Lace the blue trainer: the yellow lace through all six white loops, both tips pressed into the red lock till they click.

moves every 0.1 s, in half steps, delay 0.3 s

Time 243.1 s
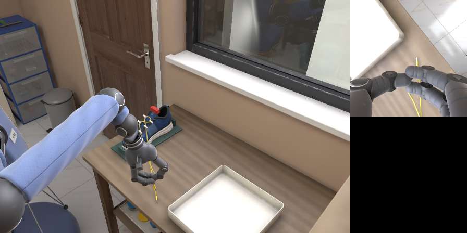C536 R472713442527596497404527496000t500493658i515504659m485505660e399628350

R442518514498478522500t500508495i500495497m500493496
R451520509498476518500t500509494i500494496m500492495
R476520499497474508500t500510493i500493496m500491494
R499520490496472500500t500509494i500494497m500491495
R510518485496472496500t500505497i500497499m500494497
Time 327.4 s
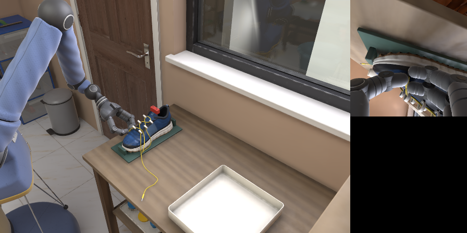C536 R438727530567558453549514586000t500488658i515509659m485508659e389584519

R485494494500492514500t500505497i500496498m500496498e509486457
R482500496499498506500
R484502500
R488502499t500507497i500495498m500495498
hold
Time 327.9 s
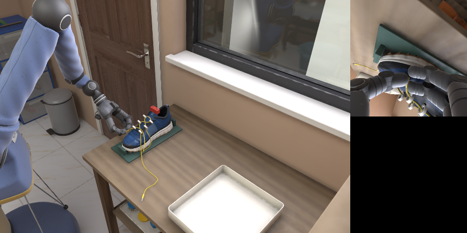C536 R435726528560570462534522592000t500488658i515508660m485508660e394576499

Rt500508496i500495497m500494497
Rt500508495i500493497m500492497
hold
R496498502502500502500t500509494i500493496m500492496
R486494500511500509500
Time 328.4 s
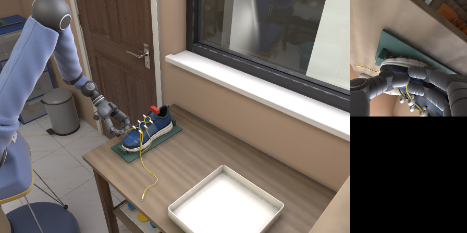C536 R433727528560570461534522592000t500489659i515508660m485509660e394576500

R478490500522500519500t500510493i500492495m500491495
R474488501527498525500
R471488505525498529500t500511492
R462484512521496530500e553514369
R454480519517492532500t500512492i500491495m500490494e562530380
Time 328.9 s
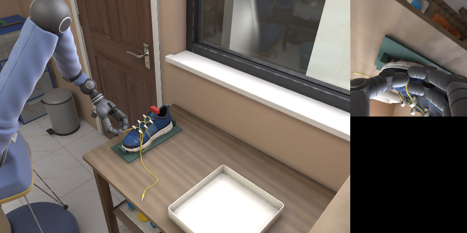C536 R430726528553579469532515594000t500488659i515508660m485508660e397574488

R447476526508488533500e546528415
R440472531500484534500e523516452
R435470537498480534500e511508475
R435470541498478532500e510508483
R435470537498478532500e513512489
